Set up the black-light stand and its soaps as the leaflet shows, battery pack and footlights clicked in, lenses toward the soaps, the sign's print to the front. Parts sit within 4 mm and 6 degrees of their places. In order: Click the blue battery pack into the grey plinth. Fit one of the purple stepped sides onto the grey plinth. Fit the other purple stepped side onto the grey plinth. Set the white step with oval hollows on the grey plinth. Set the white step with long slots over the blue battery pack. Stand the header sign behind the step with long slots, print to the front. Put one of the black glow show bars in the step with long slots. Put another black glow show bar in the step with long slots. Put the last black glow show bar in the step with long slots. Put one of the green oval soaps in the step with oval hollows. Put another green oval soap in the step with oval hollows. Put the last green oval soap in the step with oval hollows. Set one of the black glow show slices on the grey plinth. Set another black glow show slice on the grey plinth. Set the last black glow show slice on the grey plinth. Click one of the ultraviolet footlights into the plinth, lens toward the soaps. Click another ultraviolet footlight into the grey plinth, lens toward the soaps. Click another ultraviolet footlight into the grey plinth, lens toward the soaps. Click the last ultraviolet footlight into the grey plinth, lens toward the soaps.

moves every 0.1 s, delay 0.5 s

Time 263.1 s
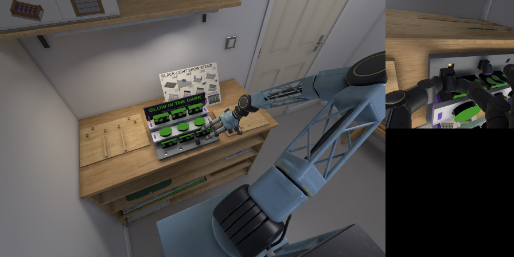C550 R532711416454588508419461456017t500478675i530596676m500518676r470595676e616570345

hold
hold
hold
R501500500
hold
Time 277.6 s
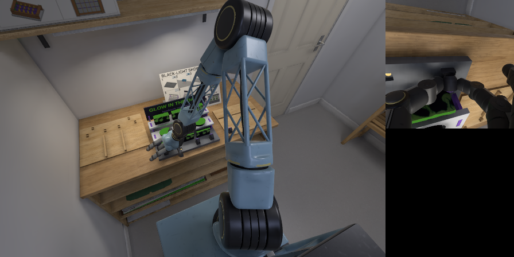C550 R457718389457590512418467454017t500479674i530595676m500520676r470595676e528549372

hold
hold
hold
R500500500
hold
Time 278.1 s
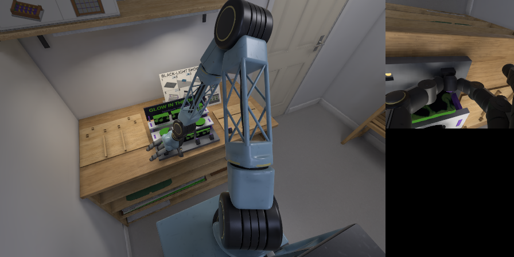C550 R456718389457590511418467454017t500479674i530595676m500520676r470595676e528549372

hold
hold
Rt500522490m500465483
Rt500505498m500491497
Rt500499500m500500501
Rm500501500
Rt500499500
Rm500500499
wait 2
R500497500m500499500
R502485501m500498500
R506475504
R518475508m500499500
R529481512t500498501i500514493m500502501r500514493
R536486515500500500500i500517491m500503501r500517491
R547492519502501499500t500497501i500520488m500503501r500517490
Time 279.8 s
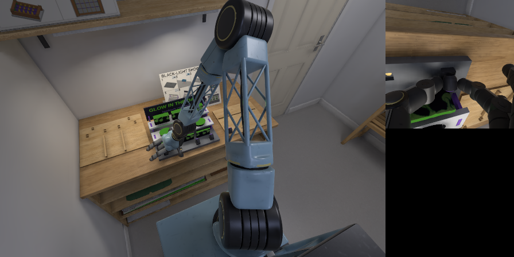C550 R456718389457590512418467454023t500477674i530595676m500523677r470595676e528549371

R555497522503502499500i500517488r500516489
R557500523502502499500i500513490r500513490
R556500522502502499500m500501500r500510492
R555500522502502499500i500504497
R555500523502502499500t500499500i500502498e545508485
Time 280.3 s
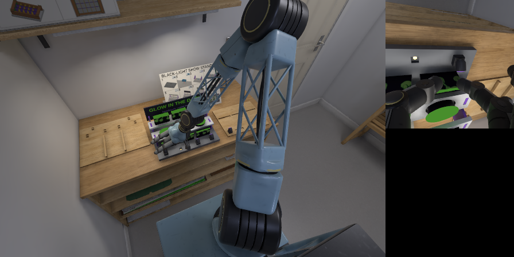C550 R468707393458590512417467454024t500476675i530605671m500522677r470605671e545542364

R558500524502502498500e543509483
R558500524502502498500e545512481
R559500524503502499500i500505496e545514480
R559500524503502499500i500505496
R559500525503502498500
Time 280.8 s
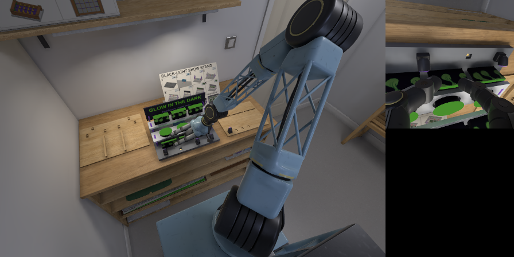C550 R498706405460590517415471455027t500474675i530624658m500524678r470624658e574545357

R558501524503502498500
R556502523
R551505521501501499500
R536510515
R520514509
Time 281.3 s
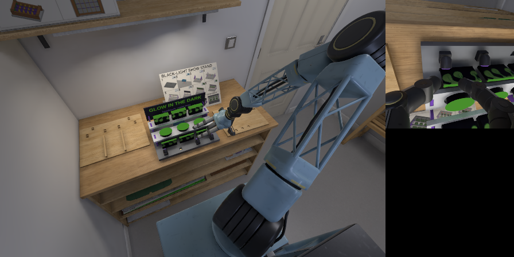C550 R530706418463590522413475457028t500473675i530623659m500525678r470624657e598552346

R508510504
R502504501
hold
hold
R497509500501501500500
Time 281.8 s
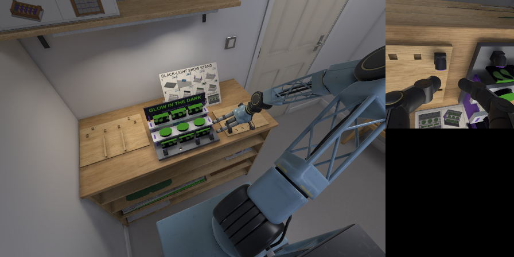C550 R558708429465590525412478458028t500473675i530625657m500525678r470624657e615563338

R494519499
R494523499
R498521499
R500513500
R500504500
